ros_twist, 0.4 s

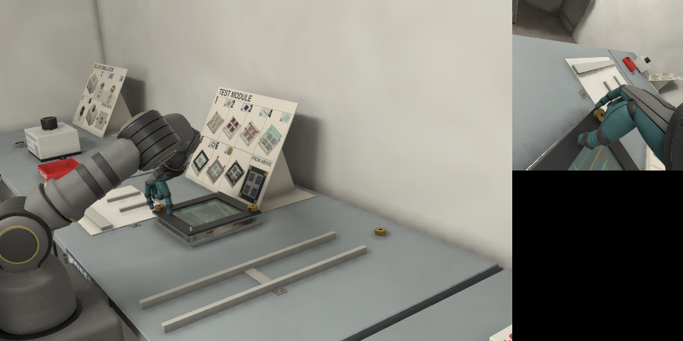R 430 308 52, 0 1 -100, -26 97 1, 37, tips 13 5 104, 14 72 106, 6 36 62. Base. Camera -78 -994 565, 50 81 -30, 84 -54 -8

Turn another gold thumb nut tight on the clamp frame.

twist: {linear: {x: 0.012, y: 0.029, z: -0.001}, angular: {x: 0.00, y: 0.00, z: 0.00}}
gripper: {position: 0.038}
thumb: {thumb_x: 0.000, thumb_y: 0.000, thumb_z: 0.000}
index: {index_x: 0.000, index_y: 0.000, index_z: 0.000}
middle: {middle_x: 0.000, middle_y: 0.000, middle_z: 0.000}
cmd_vel: {linear: {x: 0.000, y: 0.000}, angular: {z: 0.000}}
